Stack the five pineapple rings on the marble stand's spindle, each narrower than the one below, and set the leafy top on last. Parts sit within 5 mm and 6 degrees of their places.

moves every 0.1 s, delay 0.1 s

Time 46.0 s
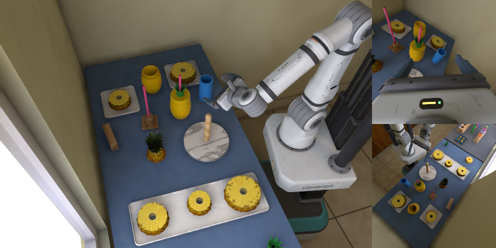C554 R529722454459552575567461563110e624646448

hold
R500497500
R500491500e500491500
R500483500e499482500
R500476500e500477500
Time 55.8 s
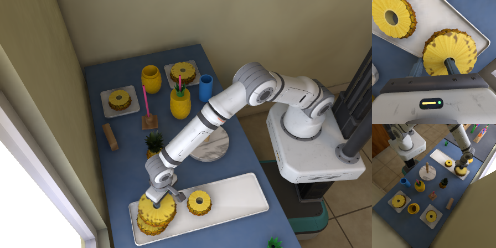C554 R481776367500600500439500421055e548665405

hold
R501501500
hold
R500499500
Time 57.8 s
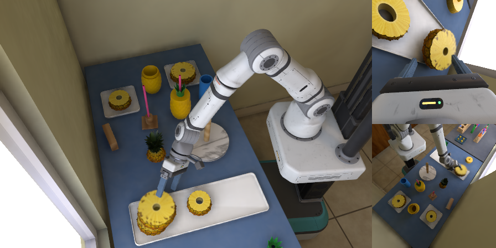C554 R484771372466571438454430445090e553652424

R503499503485503514500
R503498503486503514500
R503499502487503514500
R504499502487503515500
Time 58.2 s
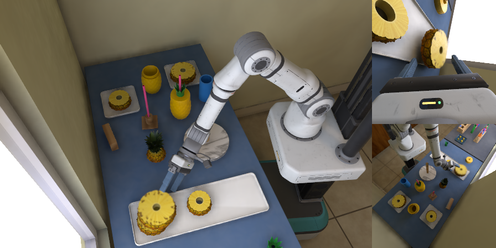C554 R485770373451548428468413463090e549656425

R504500501488503513500
R502500499490502510500
R501500498494501507500
hold
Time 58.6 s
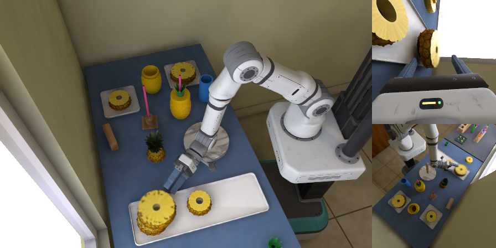C554 R486770374441527424483404479090e542663424

hold
hold
R495501493
R490502486
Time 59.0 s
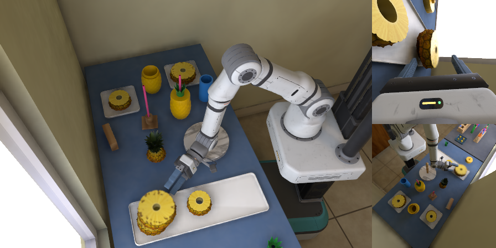C554 R486770373441526424484403479090e541665424

R488503484
R489503485
R490504487
R492504489
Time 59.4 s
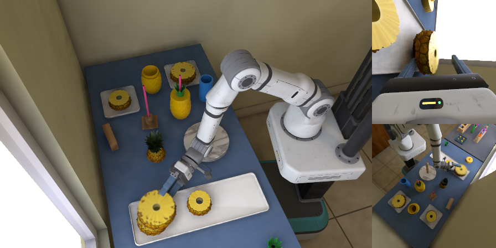C554 R481771367441526424484403479090e540667420

R495502494
hold
hold
R501500500500500500460
R501500500500500500460
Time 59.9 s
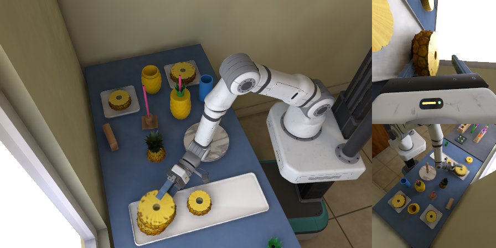C554 R479772364441526424484403479090e540669418

R500499500500500500460
R500499500500500500460
R500499500499500500460
R500499500500500500460
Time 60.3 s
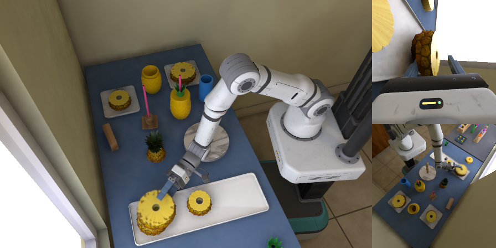C554 R479772364441526424484403479066e540669418

hold
R500499500
hold
hold
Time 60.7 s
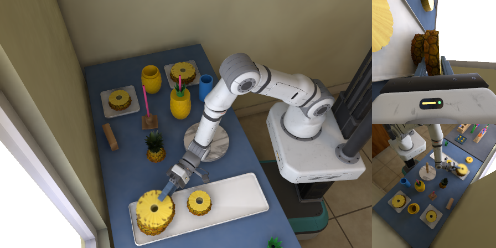C554 R479772364441526424484403479032e540669418

R501501500500500500491
hold
R501500500500500500500
R500493500498500501504
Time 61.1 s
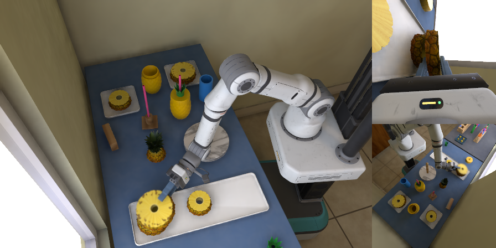C554 R479772364441524423485403481029e539669418

R500482501496500503500
R501467503496500503500
R501452505
R503444511498498502500
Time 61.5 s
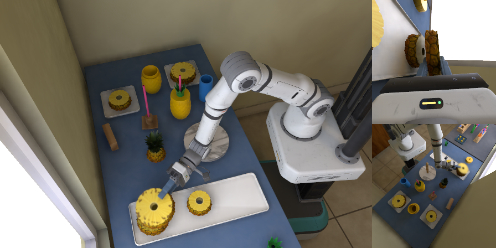C554 R479766365440520423487402484028e542666419

R506443517497497502500
R508446524497497502500
R510450529497497502500
R513455535497497502500
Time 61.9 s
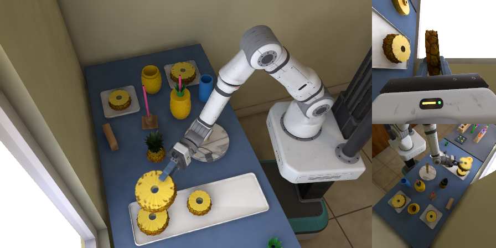C554 R482743372442517420490401486028e555650428

R515460540497497503500
R518466544497497503500
R521471546496498502500
R523478548496498502500
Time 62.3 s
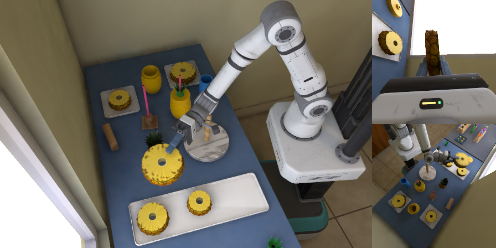C554 R488726388446513417493401489028e568639440

R525483550497498502500
R526489551497499502500
R528494550497499502500
R530500549497499502500
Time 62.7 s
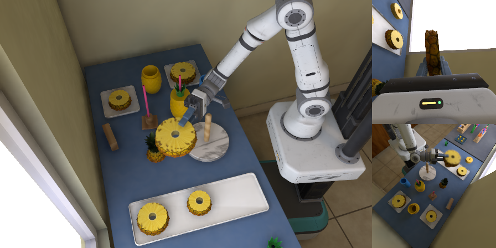C554 R499719408448509415495400492028e577635451

R531504548497499502500
R533509547497499502500
R534513545497499502500
R534519542497500502500
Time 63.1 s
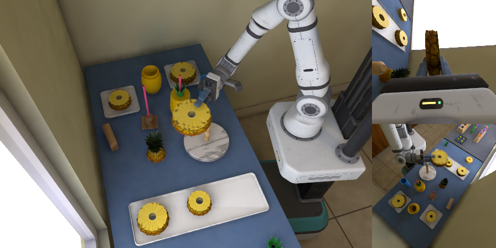C554 R513721428449505414497400495028e580635461

R533523537497500502500
R526523527497500501500
R517520517497500501500
R509513508
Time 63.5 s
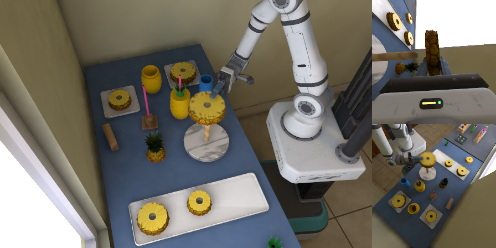C554 R526729444449502414499400499028e578640476

hold
hold
hold
R500500499
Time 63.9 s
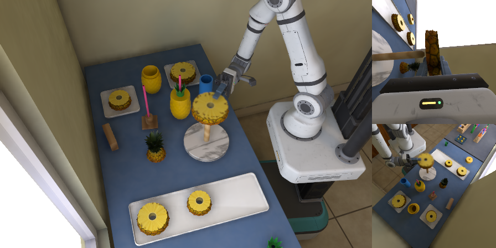C554 R528733445449501414500400500028e576643481

R498505496
R497511493
R497516495
R499520498
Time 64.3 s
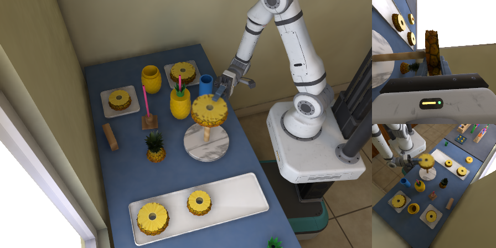C554 R527735444449500414500400500028e573645481

R500527500
R500534500
R500539500
R501540500
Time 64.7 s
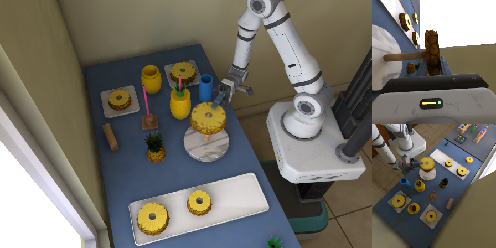C554 R527746443449500414500400500028e564654488

R501538500
R500533500
R500525499
R501516499
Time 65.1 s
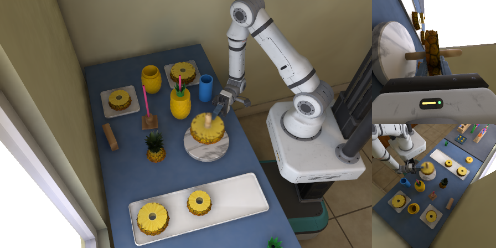C554 R527763444449500414500400500028e554670497

R501507500
hold
R500499500
hold
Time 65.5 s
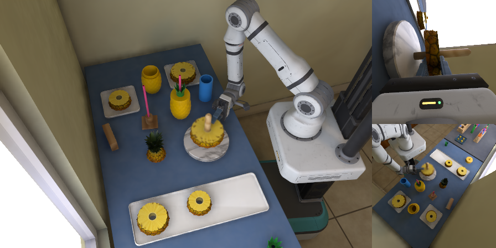C554 R527767443449501414500400500028e551675499

R500499500499500501540
R500500499501500500540
R500501499502500499540
R499501499503500498540
R499502498503500498540
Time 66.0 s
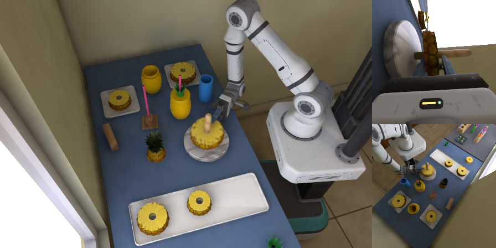C554 R527768443449503414499400497044e551674498

R499501498503500498535
R500501498503500498500
R499501499503500498500
R500501501503500498500
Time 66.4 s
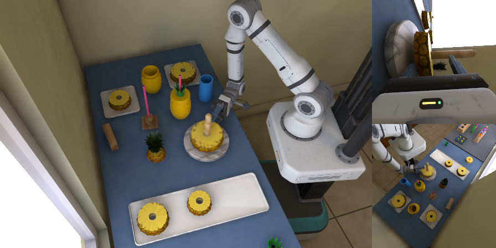C554 R527769442449509414495400492080e552671496

R505501509
R511500519501500500500
R515498527503500499500
R517495530506501496500
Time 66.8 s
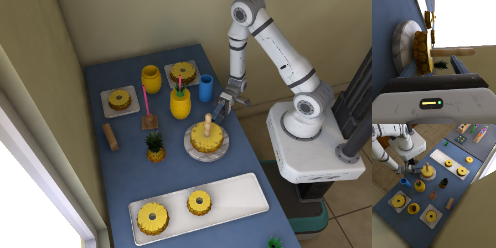C554 R529769447450512414494401490084e555670499

R519491536510501493500
R520487543514501490500
R517486546516501489500
R513485547517501488479
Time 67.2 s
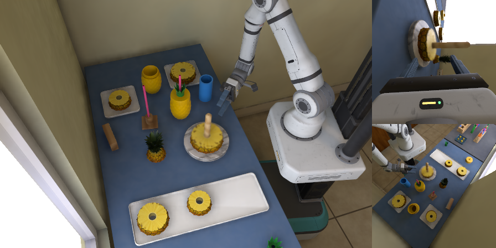C554 R537765463451531419482405474084e572658501

R507486550517502488500
R501487552517502488500
R495489552516501488500
R490490552516501489500
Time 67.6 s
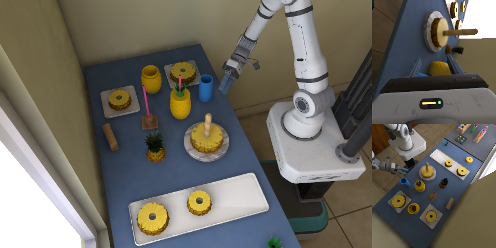C554 R540760485457558431466418453063e587644492

R484493551517501489500
R480495549517501489500
R475499548517501489500
R472501547517502489500
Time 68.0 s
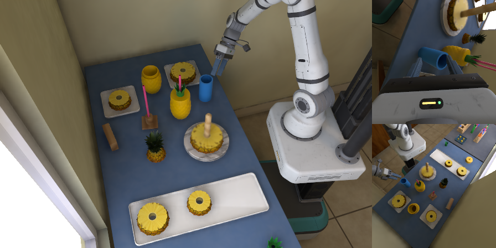C554 R533757506467579448453438436063e588641487

R470504545517502489500
R468507543517501489500
R466511541517501489500
R465514539517501489500
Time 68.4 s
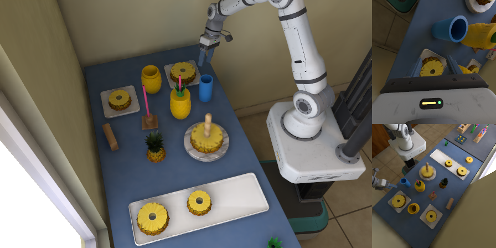C554 R520759525481593469444464425063e580645489

R465519536517501490500
R468523533517501490500
R477525523514501492500
R487523513510501494500
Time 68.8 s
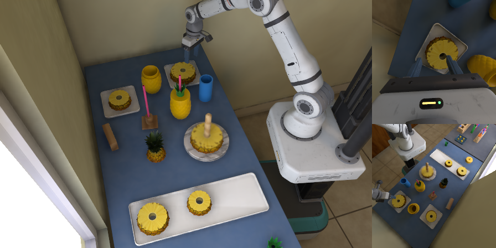C554 R507767541496600493439492421063e567655493

R495515505
R499506501502500499500
hold
hold
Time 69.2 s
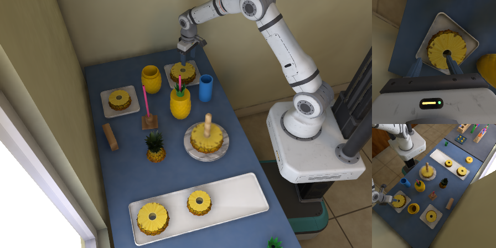C554 R504772543500600500439499421063e561660494

hold
R500500500
R499506499
R497517499
R497524499
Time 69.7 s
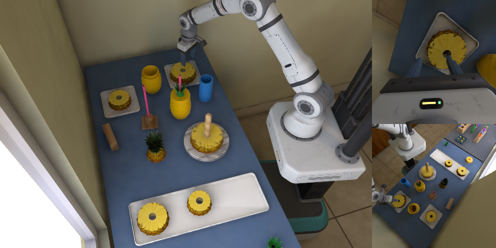C554 R504773543500600500439499421063e561660494

R498524499
R500520499
R500517500
R500511500
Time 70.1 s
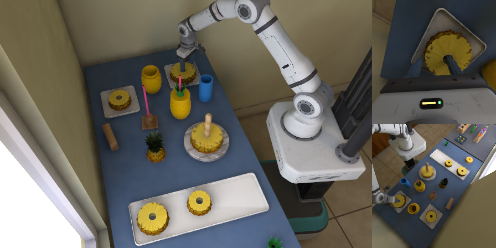C554 R503783542500600499439499421063e558665496

R500505500
hold
hold
R500500500500500500482
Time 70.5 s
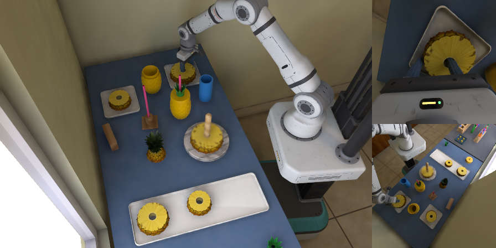C554 R503786542500600499439499421063e557667497

hold
hold
hold
hold
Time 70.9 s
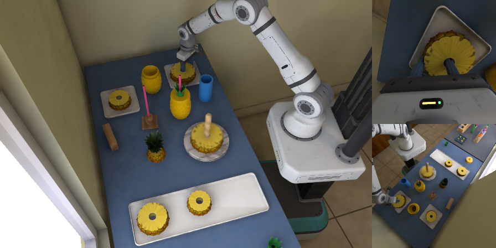C554 R503786542500600500439500421051e557667497

hold
R500493500500500500490
R500481500
R500466499
R499452496
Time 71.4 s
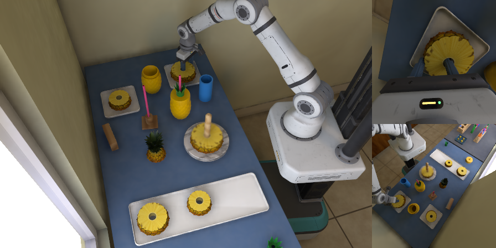C554 R503783542500600500439500421050e557665496

R497446492499500500504
R496444488
R496446484
R495447480
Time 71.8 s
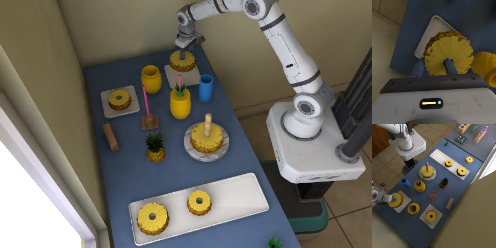C554 R502762539500600499439500421049e563655489

R494450475500500501500
R493453471
R493456466
R493459462
